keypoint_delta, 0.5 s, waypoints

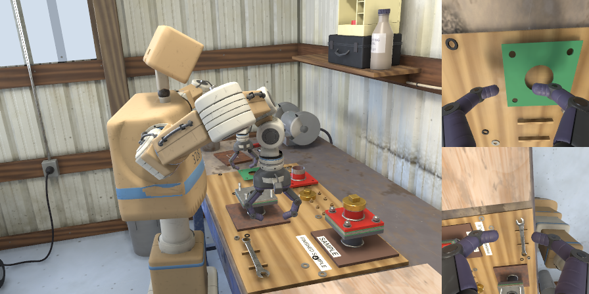R 101 498 878, 0 100 0, -100 0 -3, 48, tips 0 -33 130, 0 32 130. L 67 686 1708, 0 100 0, 98 0 20, 48, tips 0 33 130, 0 -32 130. Base. Camera 740, -2 32 95, 100 7 0

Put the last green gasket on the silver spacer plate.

R500500500505500500496500500t500499501i500500500 L499532498505499500496500497t500499500i500500500 B500500500
